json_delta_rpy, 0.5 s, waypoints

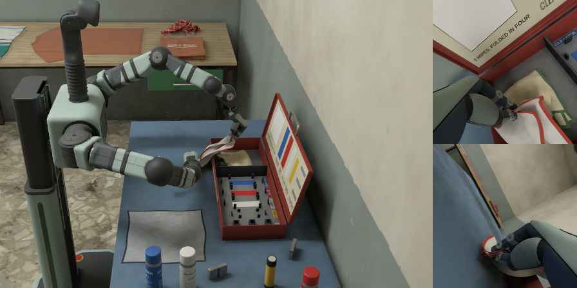R 445 46 26, 17 58 -80, -11 82 57, 0, tips 12 33 105, 21 39 105, 3 42 106, -11 39 103. L 617 114 107, -30 -13 -95, -89 -32 32, 0, tips 9 -31 105, 19 -37 104, 3 -41 107, -11 -38 102. Base. Camera 382 -1614 1132, 8 85 -52, 100 -8 3

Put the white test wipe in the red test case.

{"right": {"position": {"x": -0.9, "y": -3.8, "z": -0.7}, "rotation": {"roll": 1.7, "pitch": 0.0, "yaw": 0.5}, "thumb": {"thumb_x": 3.3, "thumb_y": 19.6, "thumb_z": -8.2}, "index": {"index_x": -4.7, "index_y": -8.4, "index_z": -4.6}, "middle": {"middle_x": 0.8, "middle_y": -7.2, "middle_z": -3.8}, "ring": {"ring_x": 0.1, "ring_y": 0.1, "ring_z": -0.6}}, "left": {"position": {"x": 1.6, "y": -0.9, "z": -2.0}, "rotation": {"roll": -1.9, "pitch": 5.0, "yaw": 9.3}, "thumb": {"thumb_x": 4.3, "thumb_y": -15.8, "thumb_z": -5.2}, "index": {"index_x": -1.7, "index_y": 5.8, "index_z": -1.9}, "middle": {"middle_x": 1.0, "middle_y": 6.7, "middle_z": -3.4}, "ring": {"ring_x": 0.0, "ring_y": -0.1, "ring_z": -0.1}}, "base": {"forward": -0.3, "left": 0.1, "turn_left": 0.0}}
